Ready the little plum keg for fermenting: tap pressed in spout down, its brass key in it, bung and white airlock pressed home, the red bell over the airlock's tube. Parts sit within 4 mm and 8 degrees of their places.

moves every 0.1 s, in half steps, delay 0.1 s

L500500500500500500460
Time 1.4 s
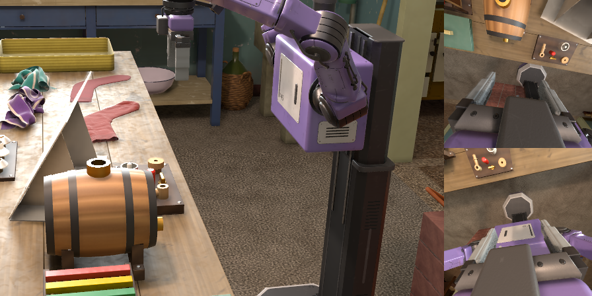C522 R510600744500600500479500598094e525583818 L477621644500600500479500598094e555597641

L499506504500500500460
L498516510500500500460
L496536520500500500488
L494560531
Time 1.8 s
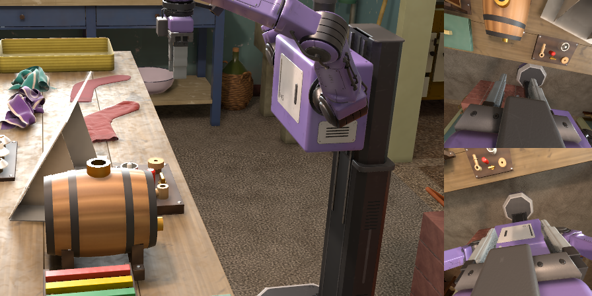C522 R510600744500600500479500598094e525583817 L476623645500600500479500598046e555597640

L490584543
L488600553e493530472
L487608557
L487610559
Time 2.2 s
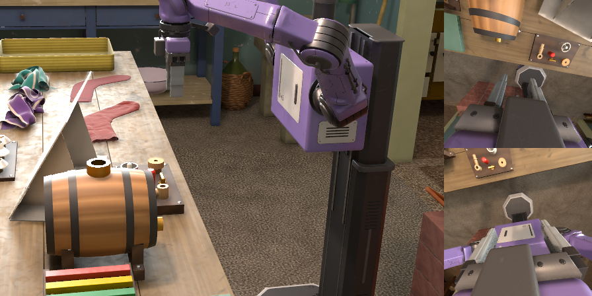C522 R510600744500600500479500598094e525583817 L474637652500600499479501598046e555600637

L487610557
L487610559e473528491
L487610559e469528494
L487612559e464530497
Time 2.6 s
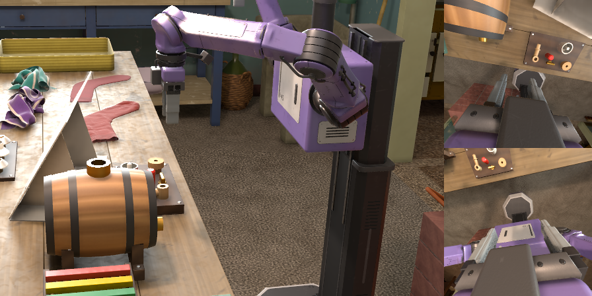C522 R510600744500600500479500598094e525583817 L472657662500600499479501598046e551605634

L487612557e461526503
L487612555e458528506
L488604551e458526508
L490594543
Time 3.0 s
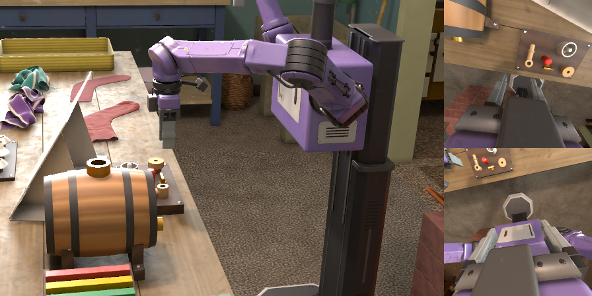C522 R510600744500600500479500598094e525583817 L469677672500600499479501598046e544610634

L492582533
L493576527
L495574524
L496572520e473530505
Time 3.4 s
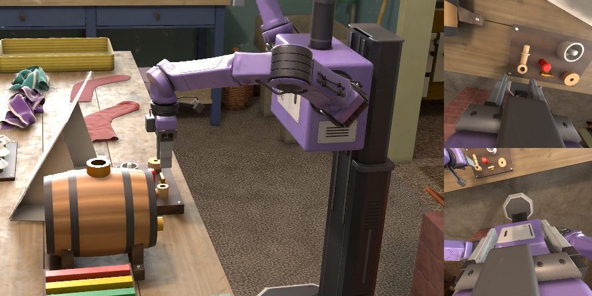C522 R510600744500600500479500598094e525583818 L468692678500600499479501598046e538614637

L497564514
L498550508
L499532504
hold
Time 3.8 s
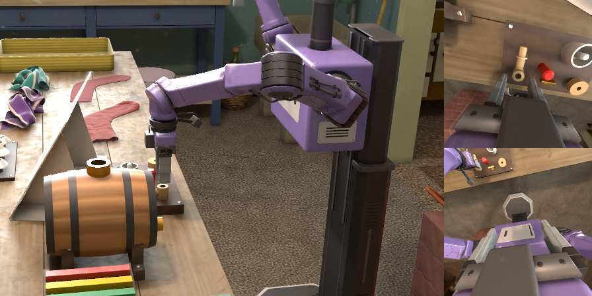C522 R510600744500600500479500598094e525583817 L467703681500600500479500598046e533618637

hold
hold
L500508500
L500520500
L500540500
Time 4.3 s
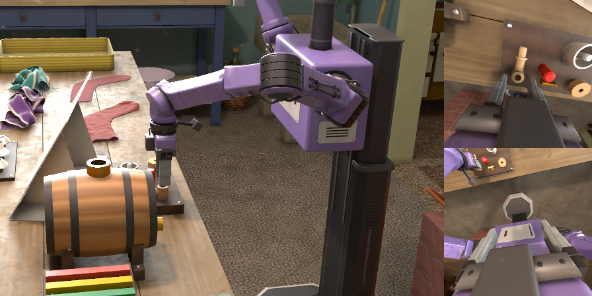C522 R510600744500600500479500598094e525583817 L467704681500600500479500598046e533619638

L500550500
L500550500
L500536500
L500520500
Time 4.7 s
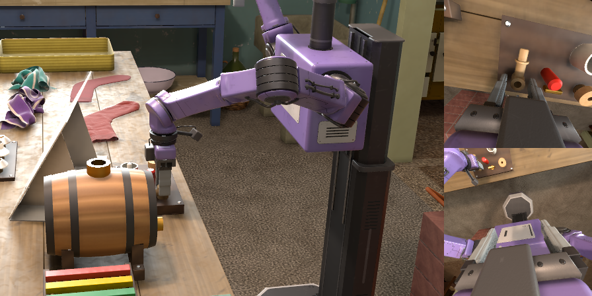C522 R510600744500600500479500598094e525583817 L467713681500600500479500598046e530622638

L500508500502500500500
hold
L500500500500500500474
Le501506496
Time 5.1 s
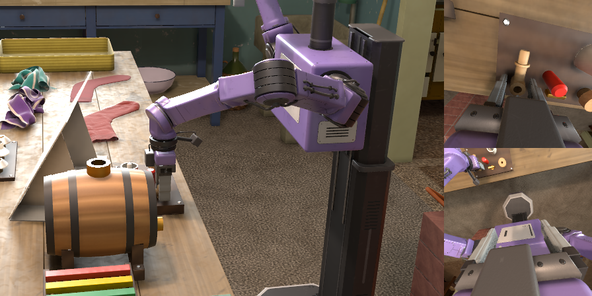C522 R510600744500600500479500598094e525583817 L467714681500600500479500598046e530623638

hold
hold
L500498500
L500486500
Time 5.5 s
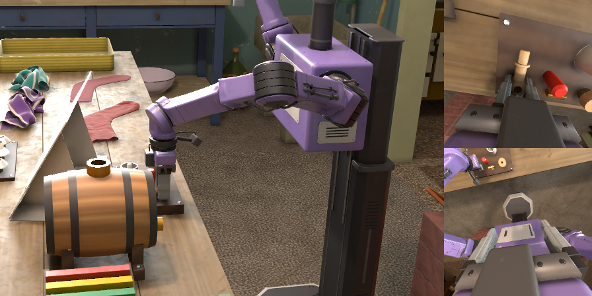C522 R510600744500600500479500598094e525583817 L467714681500600500479500598029e530623638

L500470500
L500442498
L503420494
L508400479e540464483
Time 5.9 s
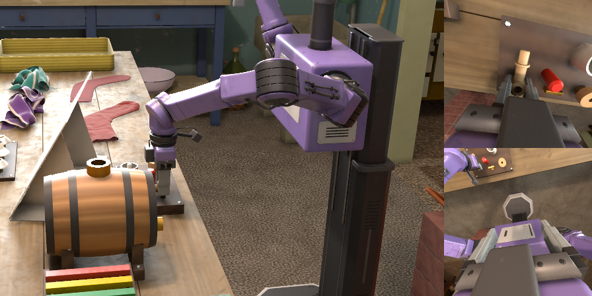C522 R510600744500600500479500598094e525583817 L467710681500600500479500598029e531621638

L518398459
L528422426500500500500
L539456402
L547492383500500500500e584526435
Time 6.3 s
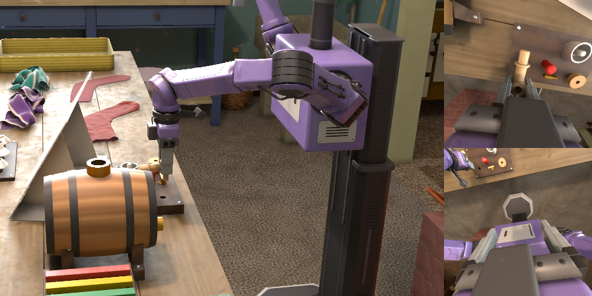C522 R510600744500600500479500598094e525583818 L470693675499600500479500598029e540615633

L548512377e584542433
L550524375e585552437
L548526375498500502500e586554445
L550526375
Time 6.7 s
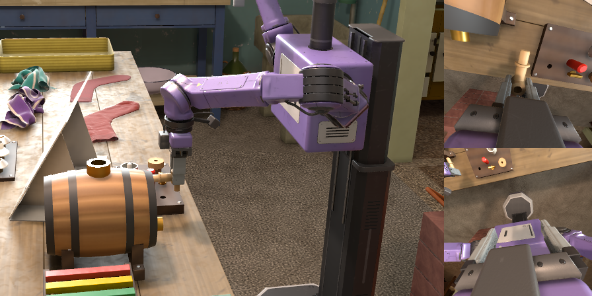C522 R510600744500600500479500598094e525583818 L478693654499600501479499598029e555621622

L548528377
L542536388
L532546406498500500500
L518548436
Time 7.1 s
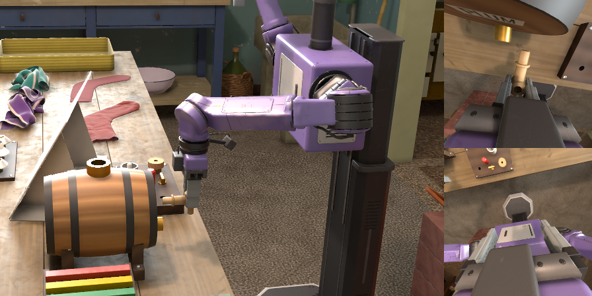C522 R510600744500600500479500598094e525583818 L487699631498600500480499598029e571633615

L504542466
L498526487
hold
hold
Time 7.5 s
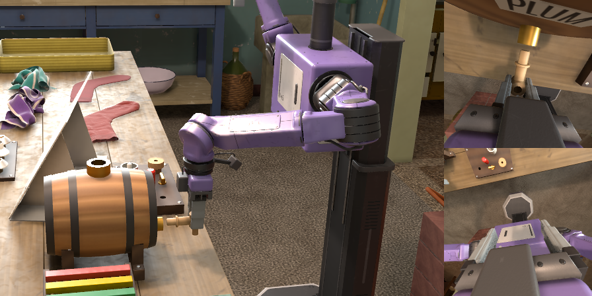C522 R510600744500600500479500598094e525583818 L489705625498600500480500598029e572635614

hold
L494500499
L486502499
L476502497
L472500497
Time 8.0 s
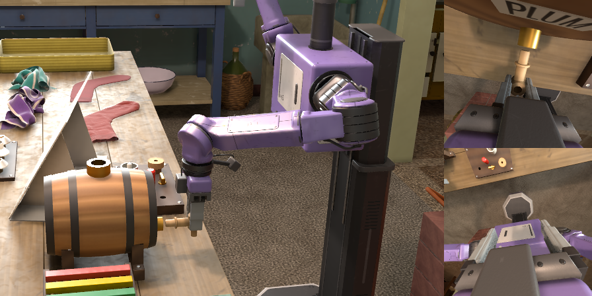C522 R510600744500600500479500598094e525583817 L488705625498600500480500598029e571634614

L467498494
L465500493502500502500e468492508
L465500493e468494508
L469500494e472498507
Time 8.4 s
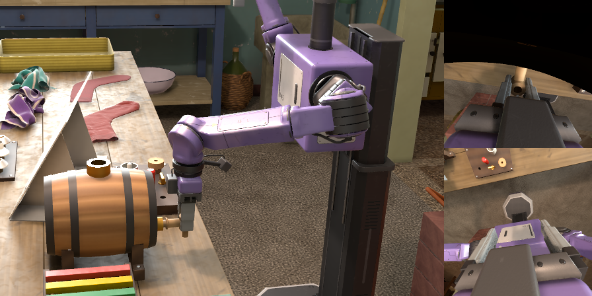C522 R510600744500600500479500598094e525583817 L482705624498600500480500598029e565632616

hold
L477500494
L477500494
R488502498
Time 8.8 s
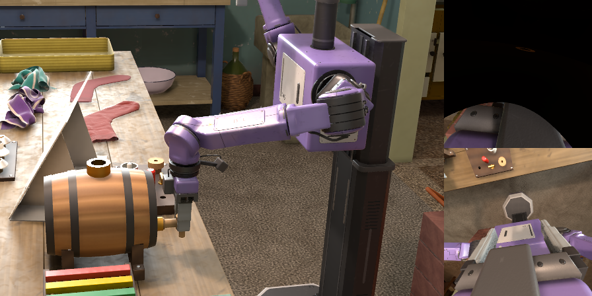C522 R511600744499600500479500598094e525583817 L481705624498600500480499598029e562631616

hold
hold
L482500497
L488500498
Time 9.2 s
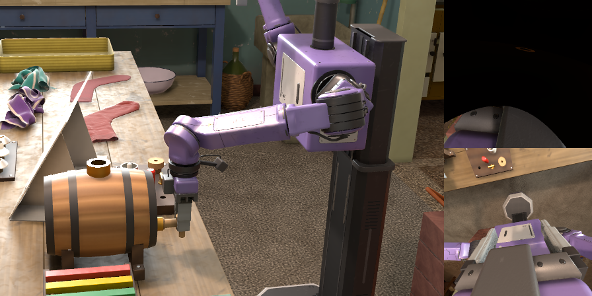C522 R511600745499600500479500598094e525583818 L481706624499600500480500598029e562631617

L496500499
L502500500499500504511
R494502499 L502500500
hold
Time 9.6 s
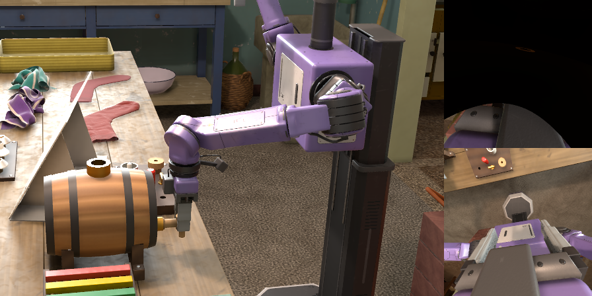C522 R510600744500600500480500598094e525583818 L481705624498600500480500598037e564632616

L504500499
L507498497
L513498498
L518496501
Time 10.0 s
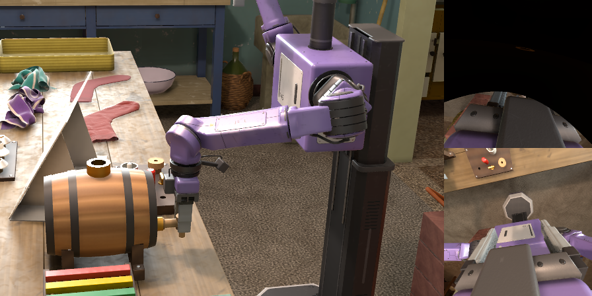C522 R510600744500600500480500598094e525583818 L482706624497600500480500598040e565632616

L531494506500500502500
L541490510499500504500
L539490511
L529492508500500502500
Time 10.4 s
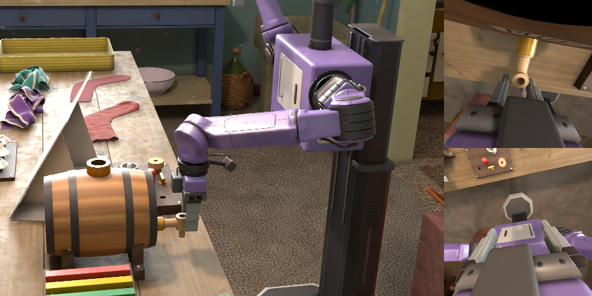C522 R510600744500600500479500598094e525583818 L487705624496600500480500598040e571635614

L515496505
hold
hold
L500500500500500500469
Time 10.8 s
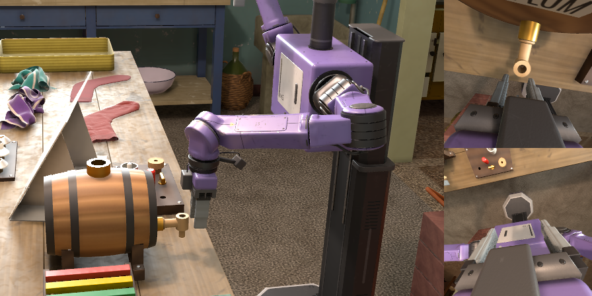C522 R510600744500600500479500598094e525583818 L490704625495600499480500598040e576638613

hold
hold
hold
L498500500
L492500498
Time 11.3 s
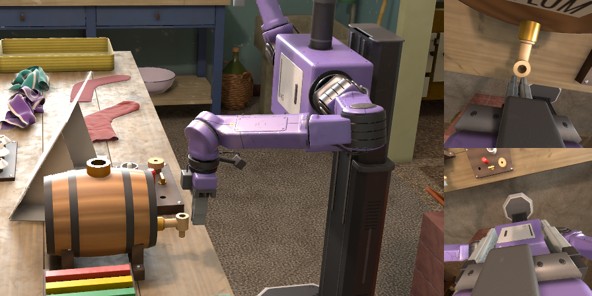C522 R510600744500600500479500598094e525583818 L490704625495600499480500598007e576638613

L486500497
L476500495
L471500494
L471500494
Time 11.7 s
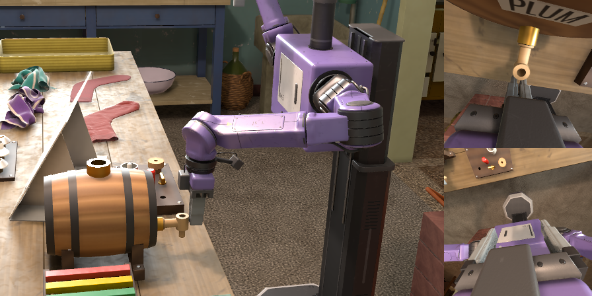C522 R510600744500600500479500598094e525583818 L488704625496600500480500598007e572635614

L465498493
L465498493
L465498493
R484504499 L465498493
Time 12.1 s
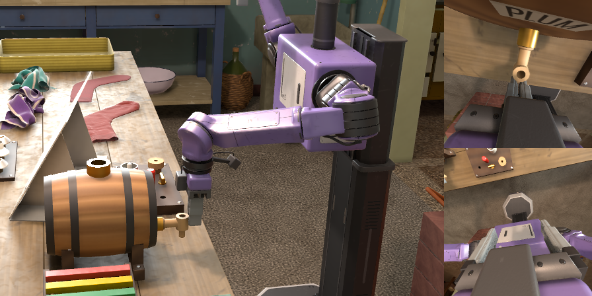C522 R512600744499600500479500598094e525583817 L488704625498600500480499598008e570633615

hold
hold
L462498495
L460498494
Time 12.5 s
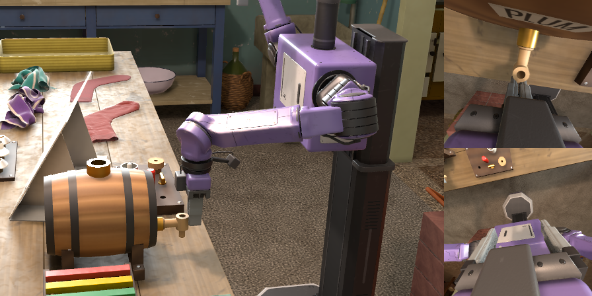C522 R512600745499600500479500598094e525583818 L488704625499600500480499598008e569633615

hold
hold
L461498492
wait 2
L457498492
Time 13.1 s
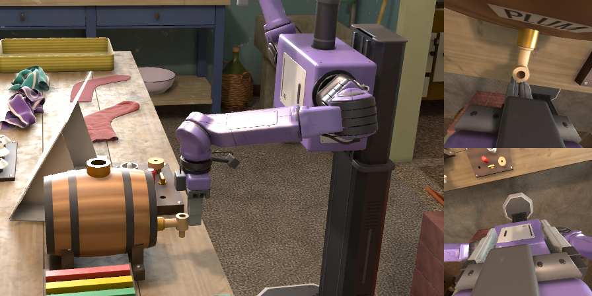C522 R512600745499600500479500598094e525583818 L488704625499600500481499598008e568633615

L453498491
hold
L486508497500500498500 B500500500
hold
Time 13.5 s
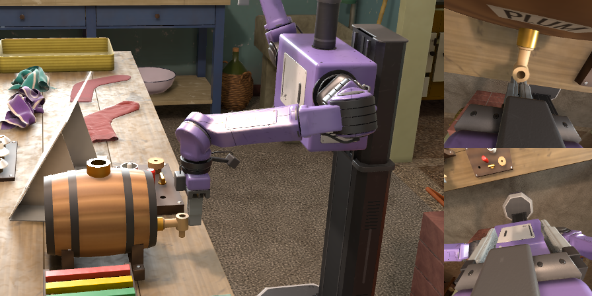C522 R513600745499600500479500598094e525583818 L488704625500600501481499598008e568632615

hold
hold
hold
L484510497
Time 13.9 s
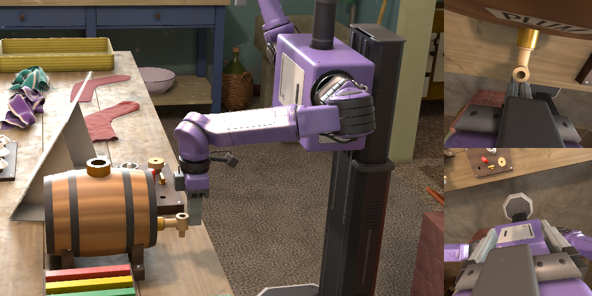C522 R511600745500600500479500598094e525583818 L488704625502600501481500598008e568632615

L494508499
L504504503
L510492514
L514480533
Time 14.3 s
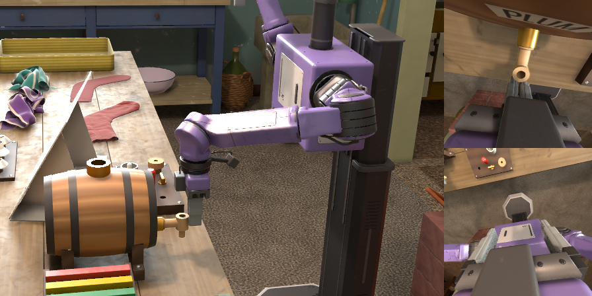C522 R510600744500600500479500598094e525583818 L488704625501600500481500598007e570633615

L504476564
L489482591
L468494612e436454524
L459504620500498500500e423454532
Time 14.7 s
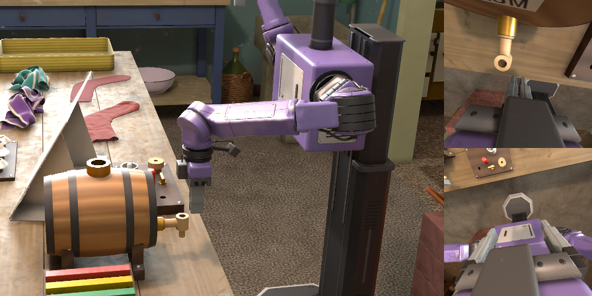C522 R510600744500600500479500598094e525583818 L488701636500600500481500598007e569630615

L454508624e415458539
L456508624502498502540e414460547
L456506624502500502540e410466554
L456506624502500502530e411472560
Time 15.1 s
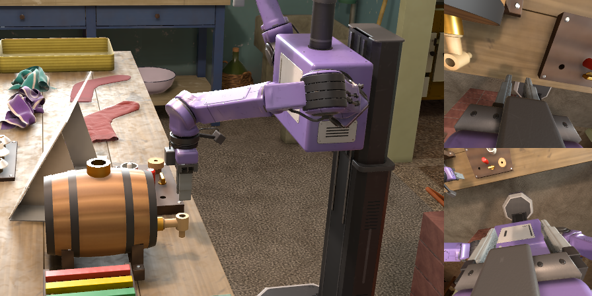C522 R510600744500600500479500598094e525583818 L480702657500600500480500598043e554622622

L454506624e412476567
L454506624e415482571
L454504624e418488578
L456506622e423494581
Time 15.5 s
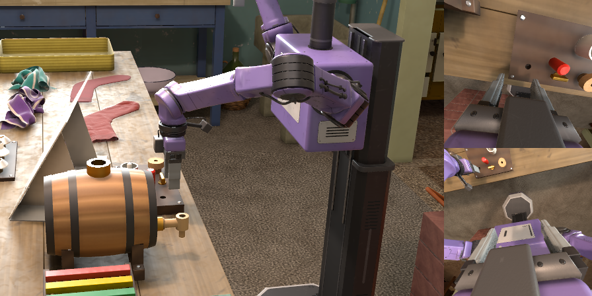C522 R510600744500600500479500598094e525583818 L472703679500600500480500598058e539617633

L460508614500500502500e432500579
L464512601
L472516572
L483520544
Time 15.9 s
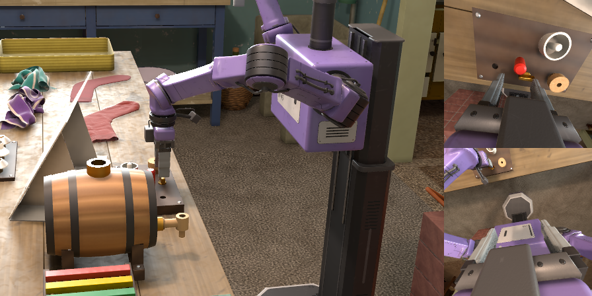C522 R510600744500600500479500598094e525583818 L465705698500600499480501598058e526617647

L490514519
L497508506
hold
hold
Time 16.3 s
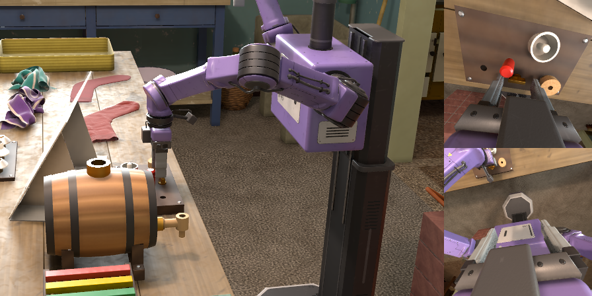C522 R510600744500600500479500598094e525583818 L463707702499600500480500598058e522618652

hold
L508502502
L514506503502498498500
L516522501
L510534500
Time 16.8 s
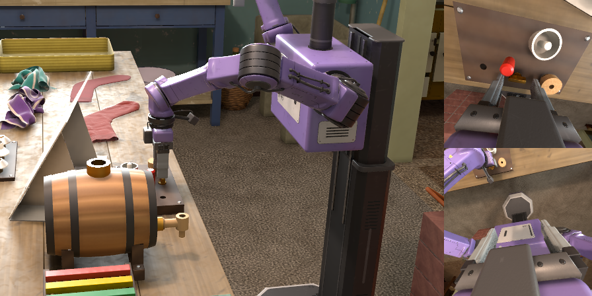C522 R510600744500600500479500598094e525583818 L465708702499600500479500598058e522618651

L504540501
L500532500e490518500
L500518500e494514499
Le498506498
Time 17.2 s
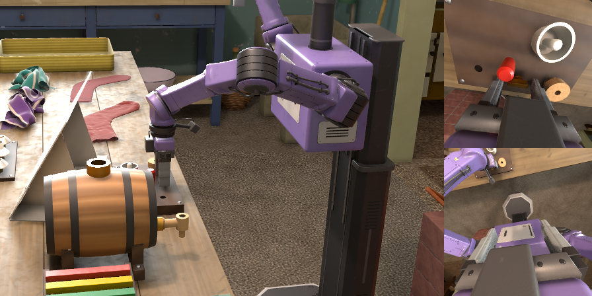C522 R510600744500600500479500598094e525583818 L465714702500600501479499598058e521620651

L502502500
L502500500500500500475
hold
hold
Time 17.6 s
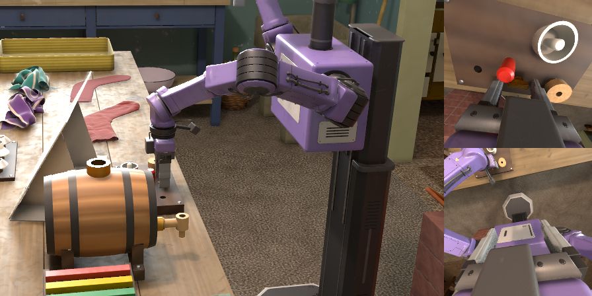C522 R510600744500600500479500598094e525583818 L466714702500600501479499598044e521621651

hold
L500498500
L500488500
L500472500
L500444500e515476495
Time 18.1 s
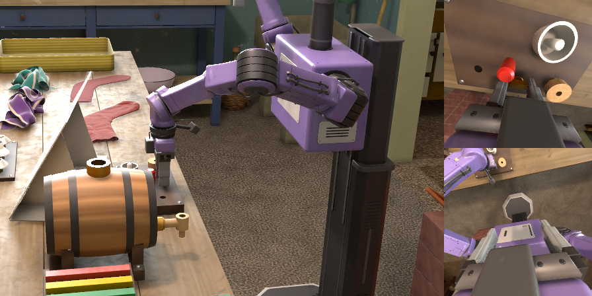C522 R510600744500600500479500598094e525583818 L466714702500600501479499598042e521621651

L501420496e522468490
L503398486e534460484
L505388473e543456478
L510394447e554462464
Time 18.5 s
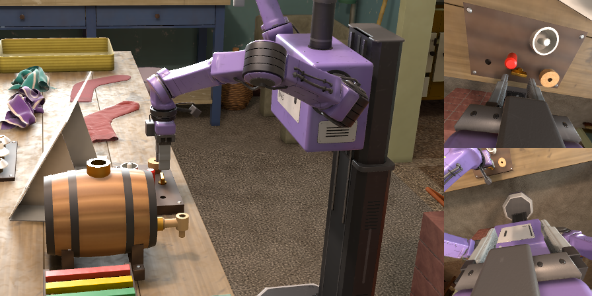C522 R510600744500600500479500598094e525583818 L466697700499600501479499598033e527613649

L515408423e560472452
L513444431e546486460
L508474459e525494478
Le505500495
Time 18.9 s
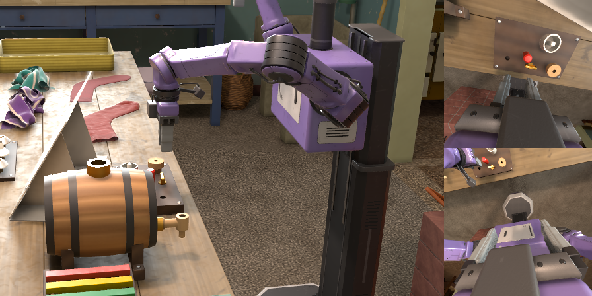C522 R510600744500600500479500598094e525583818 L468685690499600501479499598033e535610642

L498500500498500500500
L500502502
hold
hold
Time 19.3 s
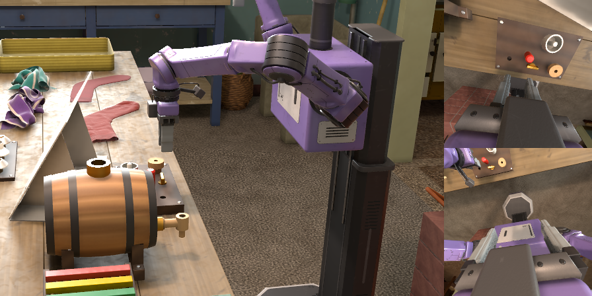C522 R510600744500600500479500598094e525583818 L468685689500600500479500598033e535610642

L499506506500500500525
L497514516500502500500
L494530531500504500500
L492544543500506500500
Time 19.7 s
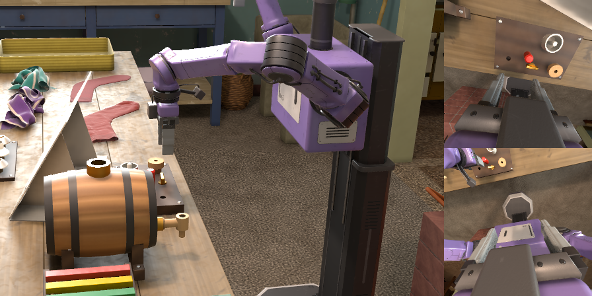C522 R510600744500600500479500598094e525583818 L468686691500600500479500598058e534610643

L492560551500508500500
L490568553500508500500e455528532
L494570544500506500500e461532525
L494564529
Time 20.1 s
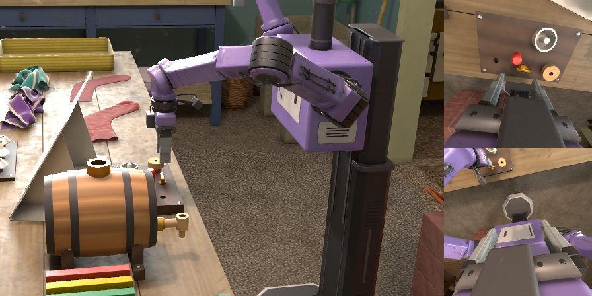C522 R510600744500600500479500598094e525583818 L466697699500600500484500599058e528613648

L497550514
L499536504
hold
hold
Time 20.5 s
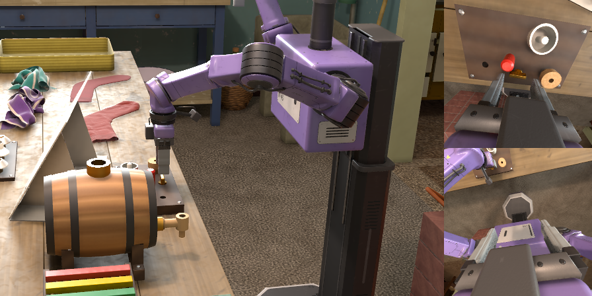C522 R510600744500600500479500598094e525583818 L466705702500600500485500599058e523617650

L500502500
hold
hold
L500506500
L502516500
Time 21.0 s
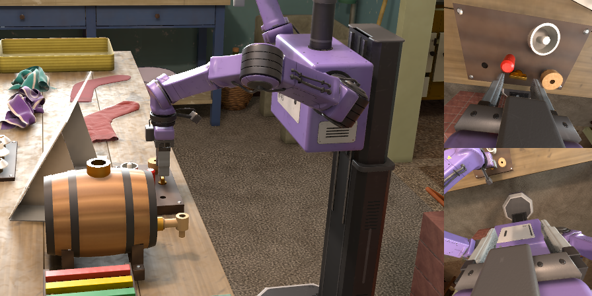C522 R510600744500600500479500598094e525583818 L466706702500600500485500599058e523617650

L502532500
L502542502
L500540502
L500530502e490518500
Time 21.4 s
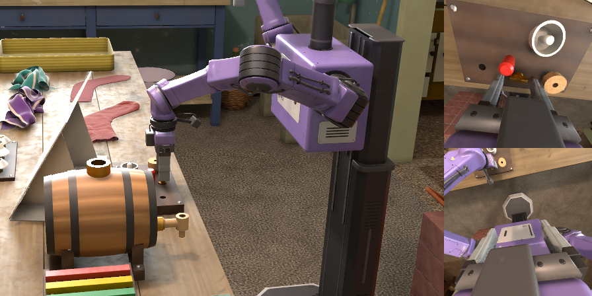C522 R510600744500600500479500598094e525583818 L466710702500600500484500599058e522619651

L500516500
hold
hold
L500500500500500500475
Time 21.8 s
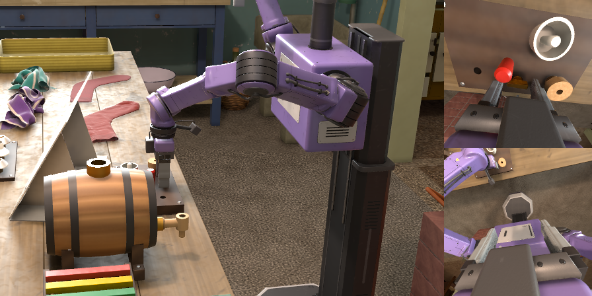C522 R510600744500600500479500598094e525583818 L466714702500600500485500599058e521621651

hold
hold
hold
L500498500
L500488500
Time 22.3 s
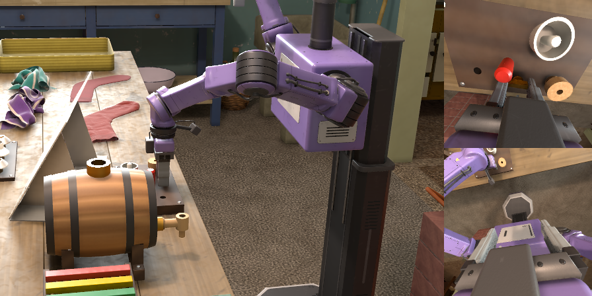C522 R510600744500600500479500598094e525583818 L466714702500600500485500599042e521622651

L500472500
L500444500
L501420496e524468492
L503396486e534460484
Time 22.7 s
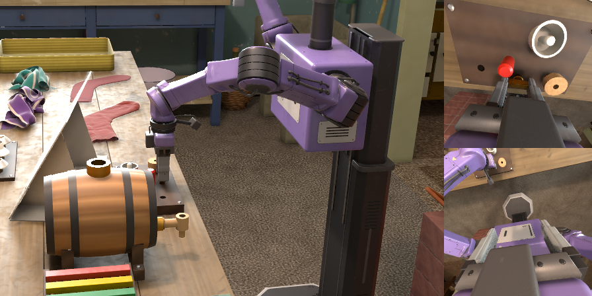C522 R510600744500600500479500598094e525583818 L466709702500600500485500599042e522619651

L505386473e543458476
L510390447e552460465
L515406423e560472452
L520436398500498498500e565488439
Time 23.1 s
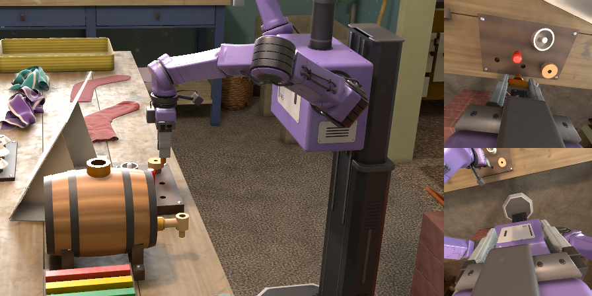C522 R510600744500600500479500598094e525583818 L467690696499600500484500599042e529612647

L521462382e566504433
L523486372498496498500e564516431
L523500370498496500500
L525506370
